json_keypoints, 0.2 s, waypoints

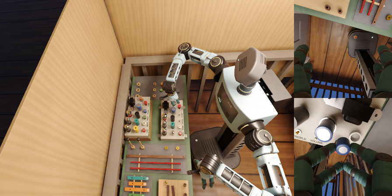R 340 -232 970, -20 -2 -98, 7 -100 0, 19, tips 19 -17 130, 19 18 131, -19 7 127, -19 -6 127. L 340 300 1119, 0 0 -100, 0 -100 0, 112, tips 19 66 131, 19 -66 131, -19 -66 131, -19 66 131. Base. Camera 534 432 2176, 0 -53 -85, -97 19 -12
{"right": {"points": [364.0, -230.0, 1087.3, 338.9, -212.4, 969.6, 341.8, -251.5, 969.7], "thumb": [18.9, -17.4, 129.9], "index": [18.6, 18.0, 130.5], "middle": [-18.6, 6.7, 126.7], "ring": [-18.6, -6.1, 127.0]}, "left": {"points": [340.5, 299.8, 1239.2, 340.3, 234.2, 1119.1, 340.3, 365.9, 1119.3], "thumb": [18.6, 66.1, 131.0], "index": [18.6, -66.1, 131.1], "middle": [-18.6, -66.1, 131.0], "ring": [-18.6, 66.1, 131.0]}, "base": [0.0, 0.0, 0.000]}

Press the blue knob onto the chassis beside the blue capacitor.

{"right": {"points": [339.5, -171.9, 1081.7, 316.2, -156.7, 964.3, 313.5, -181.3, 964.3], "thumb": [18.9, -8.1, 126.8], "index": [18.6, 2.1, 124.7], "middle": [-18.6, 3.2, 125.2], "ring": [-18.6, -2.8, 125.4]}, "left": {"points": [340.3, 299.7, 1239.2, 340.2, 234.1, 1119.1, 340.2, 365.8, 1119.4]}}
